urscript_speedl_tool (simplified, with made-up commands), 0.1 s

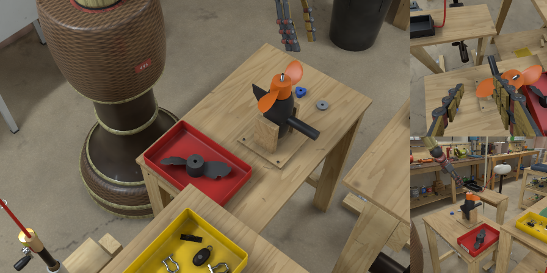R 213 846 918, 26 85 -47, -79 -9 -61, 55. Camera 1162, -3 81 59, 100 4 0

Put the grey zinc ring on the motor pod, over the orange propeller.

speedl(in_tool([-0.051, -0.198, 0.069, 0.05, -0.13, -0.26]), a=5)
rq_move(155)
